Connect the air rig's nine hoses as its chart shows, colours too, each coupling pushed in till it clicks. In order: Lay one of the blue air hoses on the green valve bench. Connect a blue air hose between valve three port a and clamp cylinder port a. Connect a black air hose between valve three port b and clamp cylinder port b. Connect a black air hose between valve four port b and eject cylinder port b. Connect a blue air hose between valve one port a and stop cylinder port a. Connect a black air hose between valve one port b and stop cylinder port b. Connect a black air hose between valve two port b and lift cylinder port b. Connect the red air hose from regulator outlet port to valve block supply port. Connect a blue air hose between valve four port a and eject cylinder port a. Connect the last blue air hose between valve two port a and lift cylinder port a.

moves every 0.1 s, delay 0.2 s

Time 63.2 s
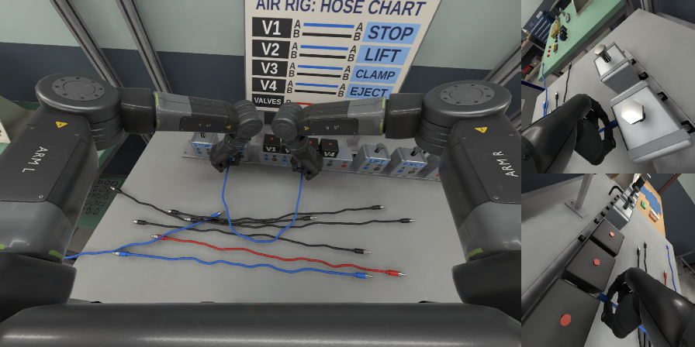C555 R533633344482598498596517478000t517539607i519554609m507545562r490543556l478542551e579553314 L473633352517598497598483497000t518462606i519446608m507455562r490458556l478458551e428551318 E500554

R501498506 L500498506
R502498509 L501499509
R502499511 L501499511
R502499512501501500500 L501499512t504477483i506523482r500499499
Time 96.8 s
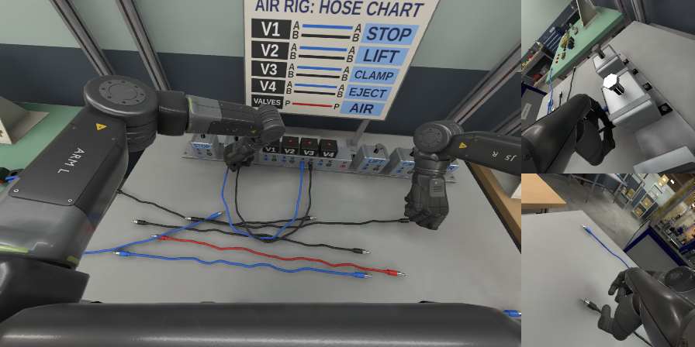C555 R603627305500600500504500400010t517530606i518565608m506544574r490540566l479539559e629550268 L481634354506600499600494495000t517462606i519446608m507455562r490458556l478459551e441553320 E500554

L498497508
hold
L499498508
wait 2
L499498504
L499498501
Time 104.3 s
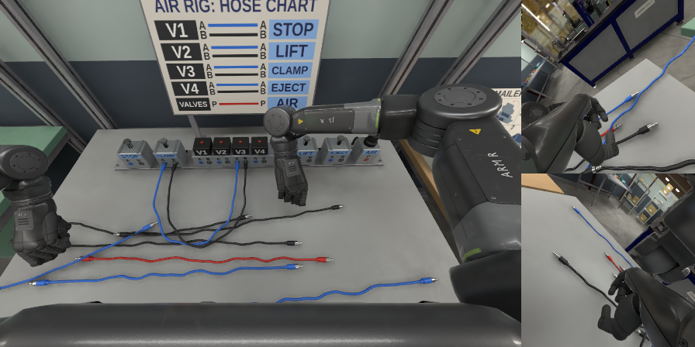C555 R522627321500600499527499404010t517530606i518565608m506544574r490540566l479539559e581554314 L376625287500600500493500600010t518471606i517435608m506456574r490460566l479461559e364551244 E500554

B500468483
B500481490
hold
hold
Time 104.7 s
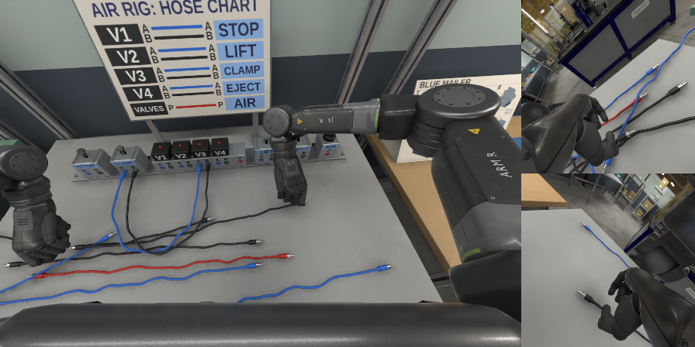C555 R521627321500600499527500404010t517530606i518565608m506544574r490540566l479539559e575554315 L375624287500600500493500600010t518471606i517435608m506456574r490460566l479461559e359551243 E500554

hold
hold
hold
hold
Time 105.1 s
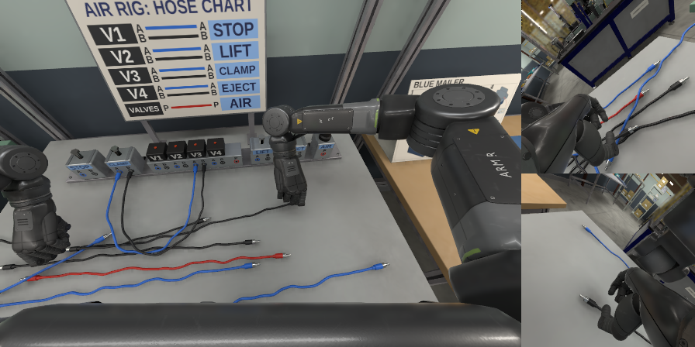C555 R522626321500600499527499404010t517530606i518565608m506544574r490540566l479539559e578554315 L376625287500600500493500600010t518471606i517435608m506456574r490460566l479461559e362551243 E500554

L502498500
hold
hold
hold
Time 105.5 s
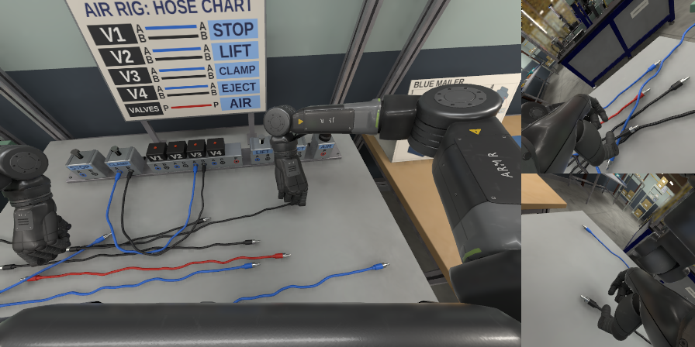C555 R522627321500600499527499404010t517530606i518565608m506544574r490540566l479539559e577554315 L376625287500600500493500600010t518471606i517435608m506456574r490460566l479461559e361551243 E500554

hold
R500513498500501500500 L503511501500501497500
R499526497500502500500 L504523502501501495500
R498534497500503500500 L504530502501501494500
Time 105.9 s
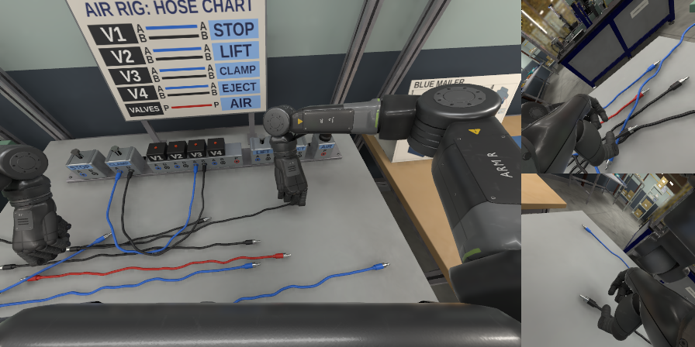C555 R522627321500600499527499404010t517530606i518565608m506544574r490540566l479539559e577555315 L376625287500600500493500600010t518471606i517435608m506456574r490460566l479461559e361551244 E500554

R498530498501502501500 L504526501501501495500
R500525498 L503521501
R501518499 L503516500500501498500
R501510499
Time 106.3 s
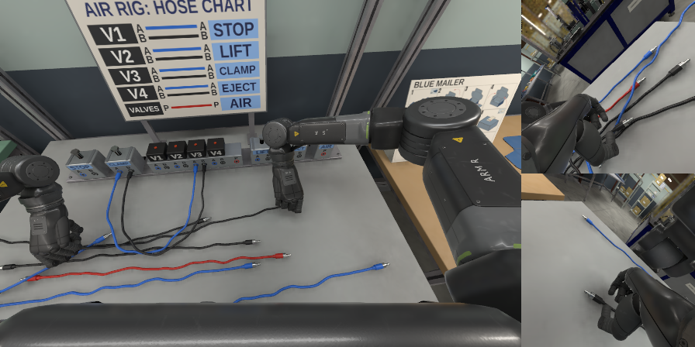C555 R521639320500600500524500403010t517530606i518565608m506544574r490540566l479539559e575562315 L378636287508600500494500600010t518471606i517435608m506456574r490460566l479461559e362552248 E500554

L501502499
hold
hold
R501500500i500500501
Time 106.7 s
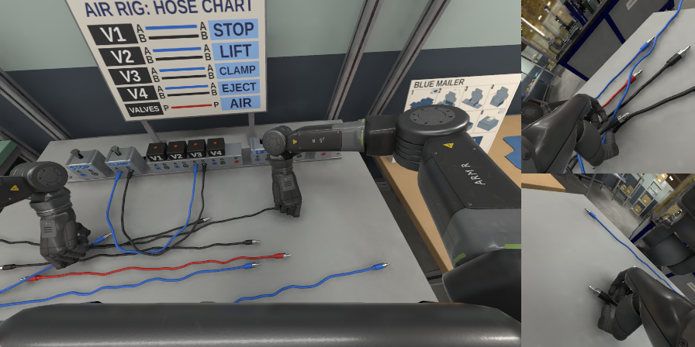C555 R521642320500600500524500403010t517530606i518565607m506544574r490540566l479539559e575563315 L378639288509600500495500600010t518471606i517435608m506456574r490460566l479461559e362552250 E500554

L502499500
L503499501
hold
hold
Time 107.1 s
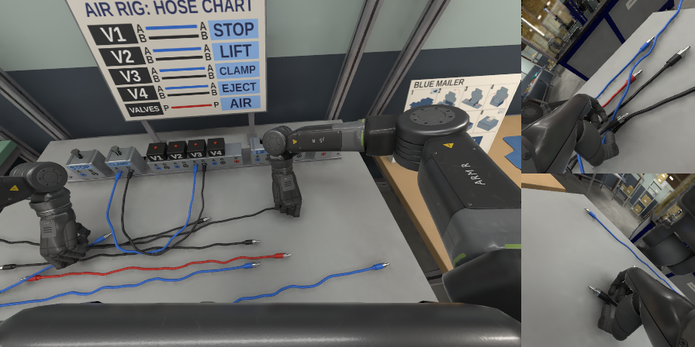C555 R521642320500600500524500403009t517530606i518564607m506544574r490540566l479539559e575563315 L378639288509600500495500600010t518471606i517435608m506456574r490460566l479461559e362552250 E500554

L501498500
Ri500500501
hold
Rt500505500i500495501 Lt500496500i501505500
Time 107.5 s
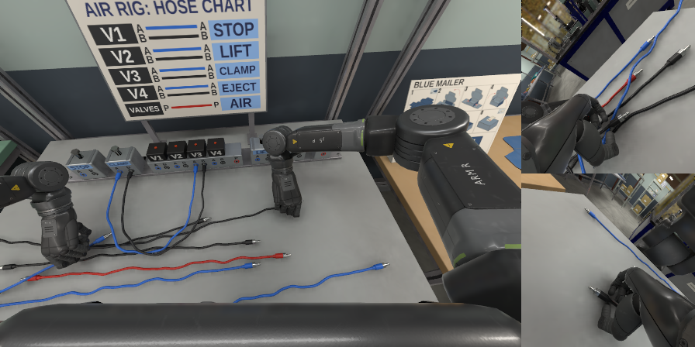C555 R521642320500600500524500403009t517530606i518564607m506544574r490540566l479539559e575563315 L379639288509600500495500600010t518471606i517435608m506456574r490460566l479461559e362552250 E500554

hold
Li501506500
Ri500495500 Lt500498500i501506500
Rt500501500i501495500 Lt500498500i501505500
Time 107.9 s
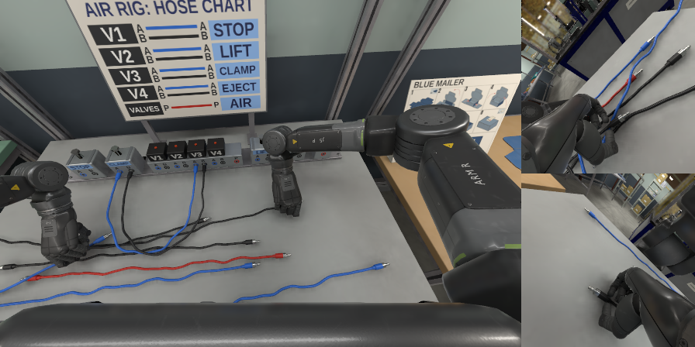C555 R521642320500600500525500403003t517534606i518560608m506544574r490540566l479539559e575563315 L379639288509600500495500600005t518467606i518440608m506456574r490460566l479461559e362552250 E500554

Rt500501500 Lt500498500i500506500
Rt500502500i500496500 Lt500497500i500506499
Rt500502498i500497499r500500499 Lt500497500
Rt501512493i502488493m500500498r500500497l500500498 Lt500499500i500501500
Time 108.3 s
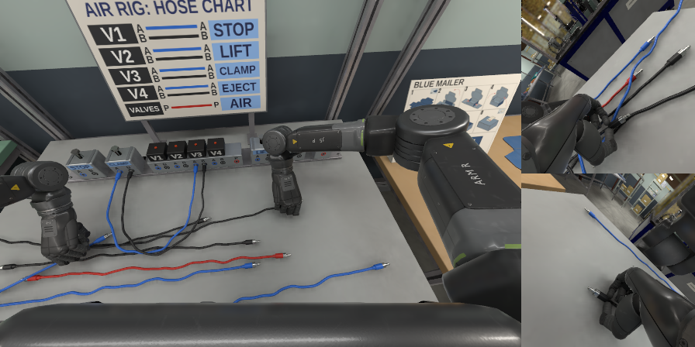C555 R521642320500600500524500403000t517535607i519556607m506544574r490540566l479539559e575563315 L379639288509600500495500600000t518465607i519446609m506456574r490460566l479461559e362552250 E500554

Rt503521486i504481486m500500497 Lt500497497i501505497m500500499r500500499l500500499
R501497500t503523485i504480485m500500497r500500497l500500497 L501496500t500496497m500500498r500499498
R501490500i503480486m500500497r500500497 L501489500l500500498
R501481499m500500497l501501498 L501481499i501506497m500500498r500499498
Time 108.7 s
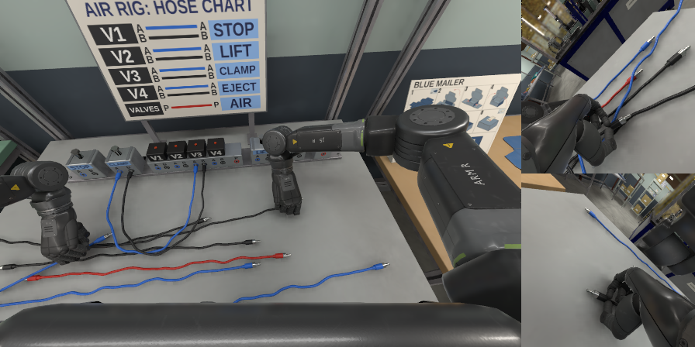C555 R521642320500600500524500403000t518537605i520554606m506544571r490540563l479539557e575563315 L379639288509600500495500600000t518464606i519447608m506456573r490460565l478461559e362552250 E500554

R501473499m500500497r500500497l501501498 L501473499t500495498m500500498r500500498
R500469499t504522485m500500497r500500497l501501498 L502470499t501494497i502507496l501500499
R500469500i505479485m500500497l500500498 L502469499
R500476499m500500497r500501497l500500498 L502476499t501492496i502508495m500500499r500500499l500500499
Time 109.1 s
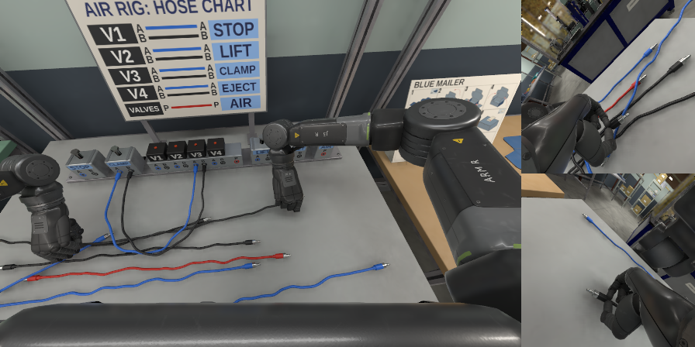C555 R521634320500600500524500403000t517538606i519554607m506544568r491540560l479540555e577559315 L379630288509600501495500600000t518465606i519448608m506456571r490459563l478461557e361552246 E500554

L501486499
R501496499t504523484i505479484m500501497l500501498 Lt500491495i498509494m500500498r500500499l500499499
hold
Rr499501499 L501499500t501489495r500499499
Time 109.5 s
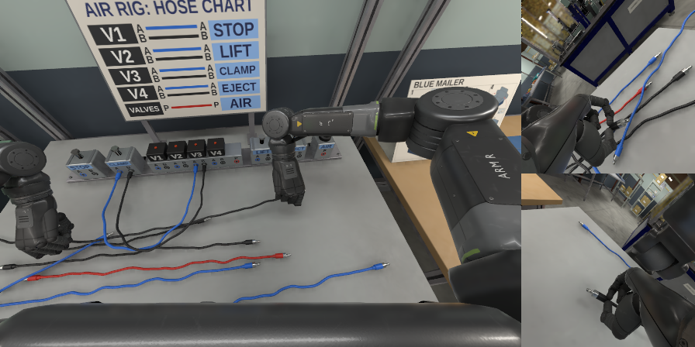C555 R521628320500600500524500403000t517537606i519553607m506544564r491541557l479541552e577555315 L379624288509600500495500600000t517465607i525449608m506456570r490459562l478460556e361551244 E500554

Lt502488494i498510493l500500499
L501500501
Rr500502499l500501499 L499504509500500502500t503487493i500512492m500500499r500500499
L497510519500500503500
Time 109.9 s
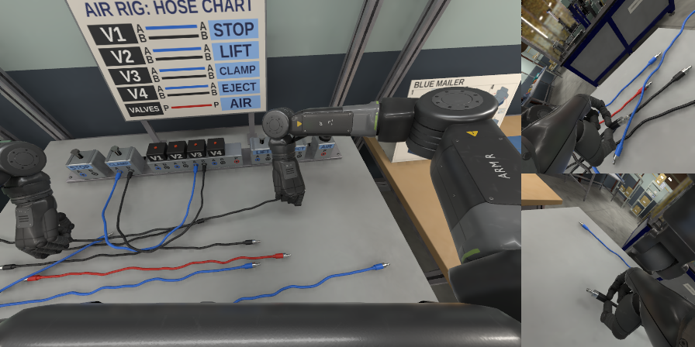C555 R521628320500600500524500403000t517538606i519553607m506545563r490541557l479541551e577555315 L379624288509600500495500600000t516464607i521448608m506456569r490459561l478460555e361551244 E500554

L496517530500499505500t503486492i502513491
L495522534500499506500e508500544
L496526531500499505500t503485491i503514490m500500499r500500499l501500499e510501542
L497526522500499504500e509502532
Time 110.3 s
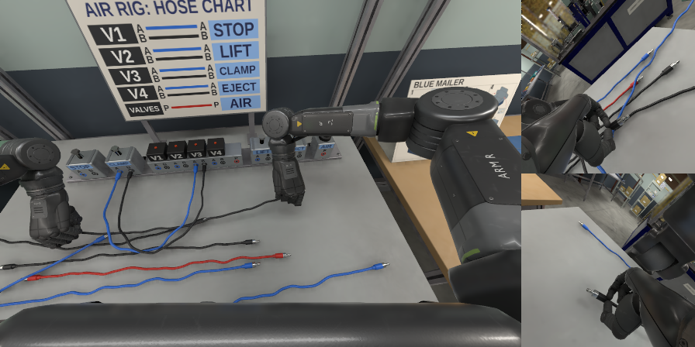C555 R521628320500600500524500403000t517538606i519553607m506545563r490543556l478542551e577555315 L377630298503600500494500600000t516464607i519449608m506456568r490459560l478460555e363551257 E500554

L499524511t503483490i503515489
L500519504501500501500
L500510500t504482489i504516488m500499499r499499499l500499499
hold
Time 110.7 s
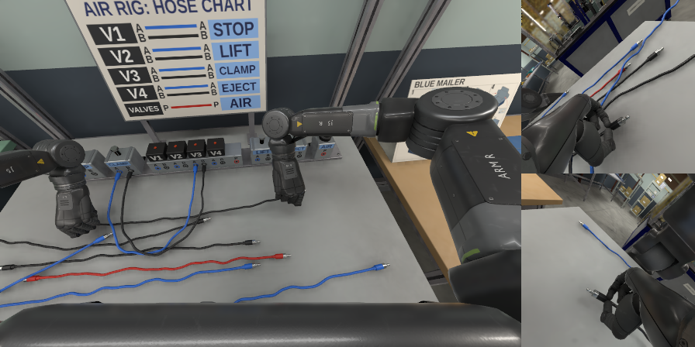C555 R521628320500600500524500403000t517538606i519553607m506545563r490543556l478542551e577555314 L376640304500600499493501600000t516464607i519449608m506456567r490459560l479460554e366553266 E500554

hold
L501499499t504481488i504517487m500500499r500500499
hold
Lt504479487i504518486l500500499
hold
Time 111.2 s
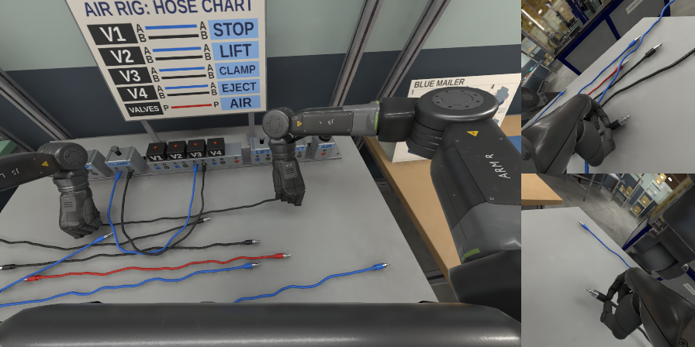C555 R521628320500600500524500403000t517538606i519553607m506545563r490543556l478542551e577555315 L376641304500600500493500600000t516464607i519449608m506456565r490458558l478459553e366553267 E500554

Lt504478486i504519485m500500499r500499499
Lt505478485i505520484
hold
Lt505477484i505521483r500500499
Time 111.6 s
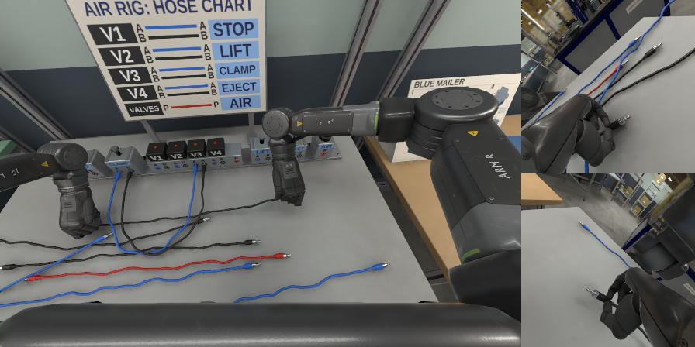C555 R521628320500600500524500403000t517538606i519553607m506545563r490543556l478542551e577555315 L376641304500600500493500600000t516464607i519449608m506456565r490458558l478459552e366553266 E500554

hold
Lt505476483i505521482m500499499l500499499
Lt505478485i505519484m500499500l501500500
Lt503488494i502507492m500501503r500501502l500500501
Lt502501499i499493498m500503506r500502507l501502505
Lt502507499i499487499m500501505r500501505l501502507
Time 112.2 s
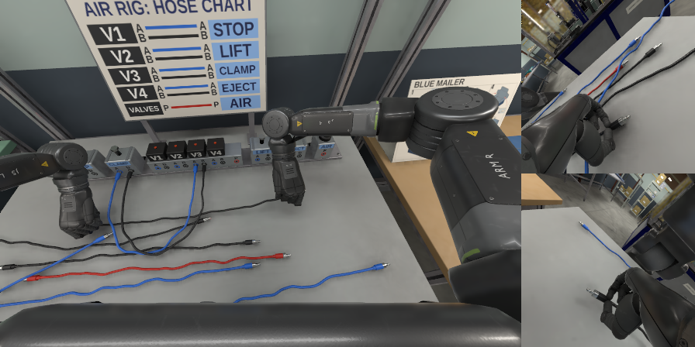C555 R521628320500600500524500403000t517538606i519553607m506545563r490543556l478542551e577555315 L376641304500600500493500600000t516464607i519449608m506455565r490458557l478459552e366553266 E500554

Lt501509500i498487500m500500503
Li499491501m500500502r500500502l500501504
L501499499t500502501i500498501m500500505r500500502
Lr500500502l500500501
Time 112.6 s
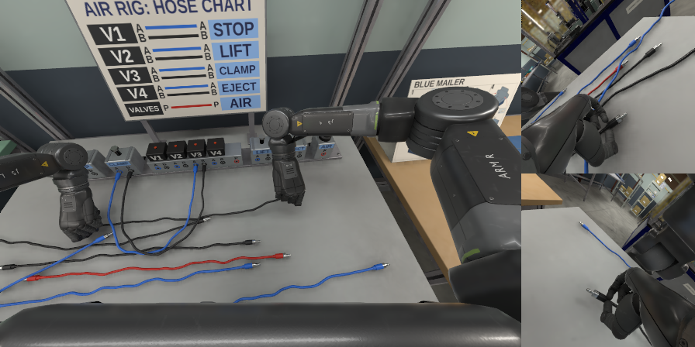C555 R521628320500600500524500403000t517538606i519553607m506545563r490543556l478542551e577555315 L376641304500600500493500600010t518471606i518435607m506457570r490459563l479461559e366553266 E500554

L501500499t500499500r500500502
L501502499
L501503499
hold
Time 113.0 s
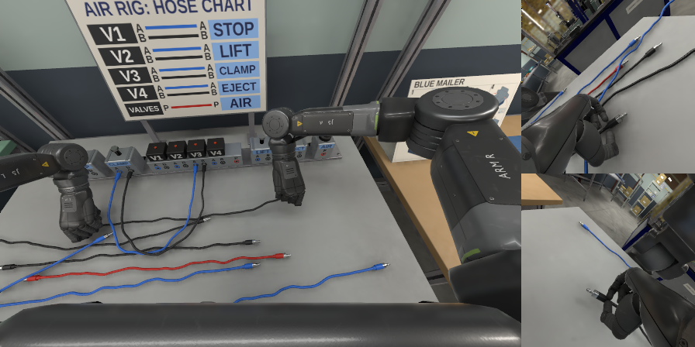C555 R521628320500600500524500403000t517538606i519553607m506545563r490543556l478542551e577555315 L376642304500600500493500600010t518471607i518435608m506457574r490459565l479461560e366553267 E500554

hold
Li499500500
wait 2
L502499499i499500501
L503498499
L503499499
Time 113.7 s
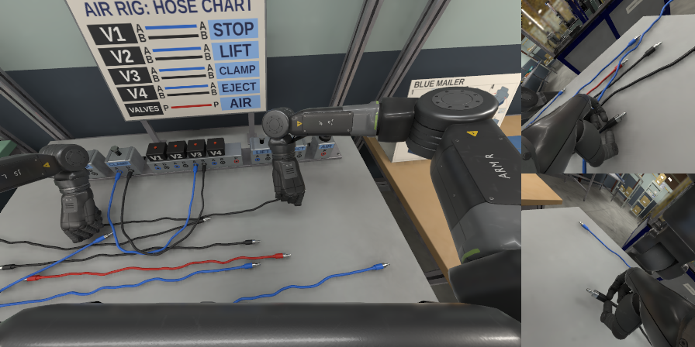C555 R521628320500600500524500403000t517538606i519553607m506545563r490543556l478542551e577555315 L376642304500600500493500600009t518470606i518436607m506457574r490459566l479461560e366553267 E500554

L502500499
L502501499
hold
hold
Li499499501
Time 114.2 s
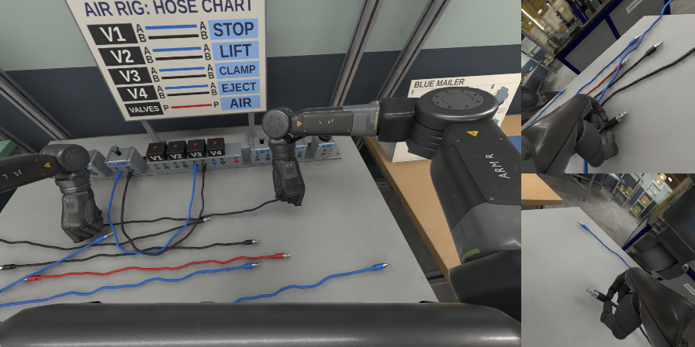C555 R521628320500600500524500403000t517538606i519553607m506545563r490543556l478542551e577555315 L377642304500600500493500600009t518470606i518436607m506457574r490459566l479461560e366553267 E500554

hold
Lt500495500i500504501
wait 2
Li501505500
Lt500499500
Lt500499500i501504500
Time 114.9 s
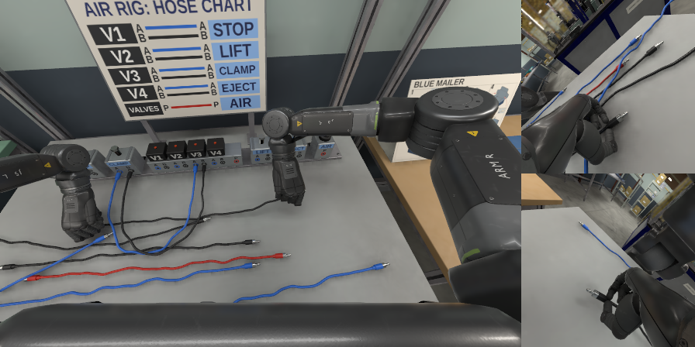C555 R521627320500600500524500403000t517538606i519553607m506545563r490543556l478542551e577555315 L377642304500600500493500600002t518466606i518440608m506457574r490459566l479461560e366553267 E500554

Lt500498500i500504501
Lt500501500i500499501
Lt501493496i501507496m500500498r500500499l500500499
Lt502483490i503515490m500500497r500500497l501500497
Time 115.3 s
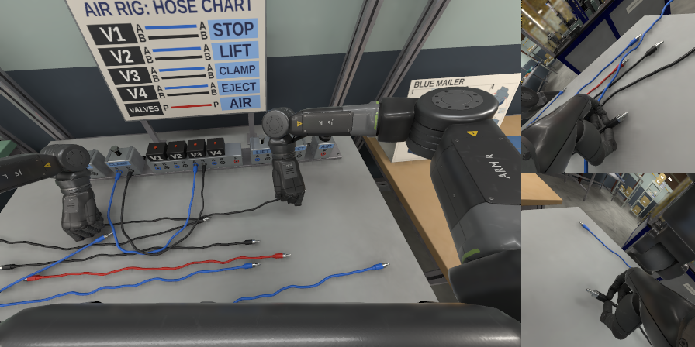C555 R521628320500600500524500403000t517538606i519553607m506545563r490543556l478542551e577555315 L377642304500600500493500600000t518464606i519444607m506457574r490459566l479461560e366553267 E500554

Lt503477484i504521485m500500497
Lt503479486i504519487m500500497r500500497
L501496499t503479486i504519487m500500497r500500497l501500497
L501489499m500500497
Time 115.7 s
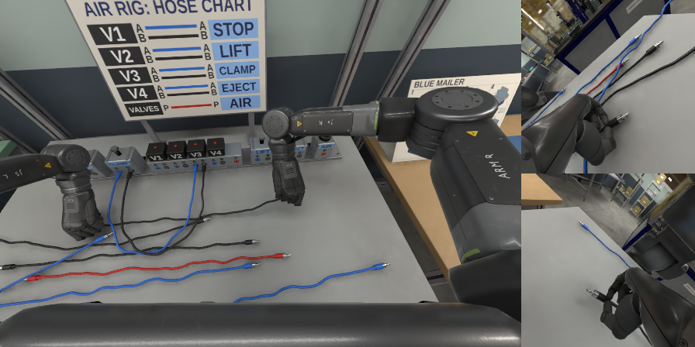C555 R521628320500600500524500403000t517538606i519553607m506545563r490543556l478542551e577555315 L377642304500600500493500600000t518462605i519446606m506457571r490460563l479461557e366553267 E500554

L501481499t503479486i504520487m500500497r500500497
L501473500i504520486m500500497r500500497l500500498
L501469499
L502468499t503478484i504521485m500500497r500499498l500499498
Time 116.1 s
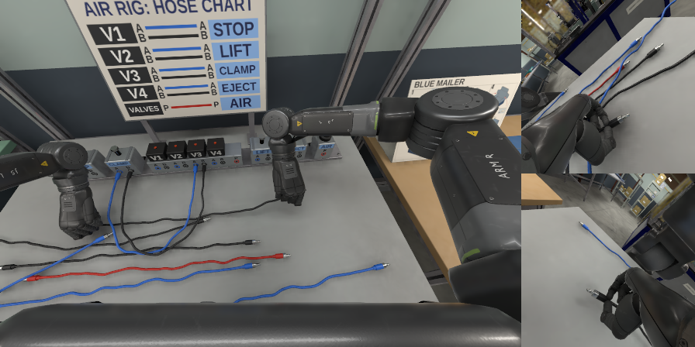C555 R521628320500600500524500403000t517538606i519553607m506545563r490543556l478542551e577555315 L377638304500600500493500600000t518462605i519446607m507457568r490460560l479461555e365552264 E500554

L502476499
L502486500
Lt503477484i504521485m500499498r499499499l500499499
Lt503480487i504518488r499499498
